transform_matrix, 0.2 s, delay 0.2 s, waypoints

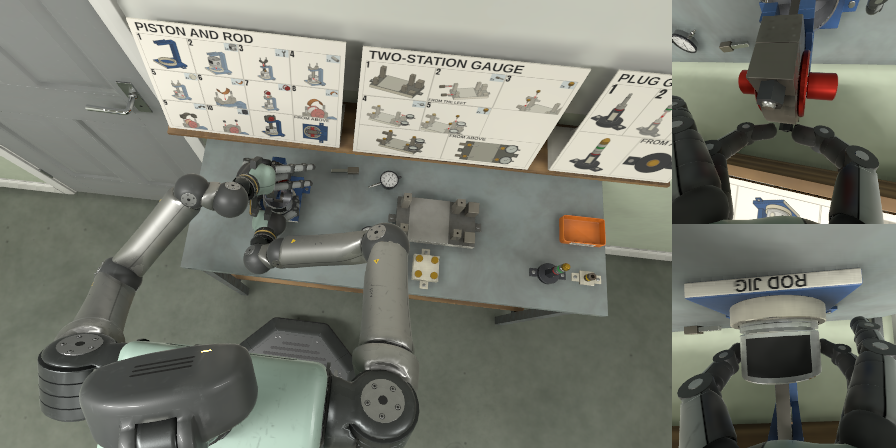R 561 60 57, 87 0 -50, 0 100 0, 77, tips 0 -52 145, 23 78 145, 0 43 145, -23 77 145. L 601 53 218, 69 -21 -69, 21 97 -10, 14, tips 0 17 129, 23 -101 131, 0 -15 131, -23 -102 130. Base. Camera 156 -157 1307, 27 3 -96, 12 -99 0
right matrix: -0.495 0.003 0.869 0.561 -0.002 1.000 -0.005 0.060 -0.869 -0.004 -0.495 0.057; gripper: 0.077; thumb: 0.000 -0.052 0.145; index: 0.023 0.078 0.145; middle: 0.000 0.043 0.145; ring: -0.023 0.077 0.145
left matrix: -0.696 0.208 0.687 0.601 0.078 0.973 -0.215 0.053 -0.713 -0.096 -0.694 0.218; gripper: 0.014; thumb: 0.000 0.017 0.129; index: 0.023 -0.101 0.131; middle: 0.000 -0.015 0.131; ring: -0.023 -0.102 0.130
base: 0.000 0.000 0.000

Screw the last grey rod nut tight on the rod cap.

right matrix: -0.496 0.003 0.869 0.561 -0.002 1.000 -0.004 0.059 -0.869 -0.004 -0.496 0.057; gripper: 0.063; thumb: 0.000 -0.038 0.144; middle: 0.000 0.022 0.141; ring: -0.023 0.078 0.145
left matrix: -0.677 -0.134 0.723 0.600 -0.157 0.987 0.036 0.051 -0.719 -0.089 -0.690 0.219; index: 0.023 -0.103 0.129; middle: 0.000 -0.014 0.131; ring: -0.023 -0.102 0.129
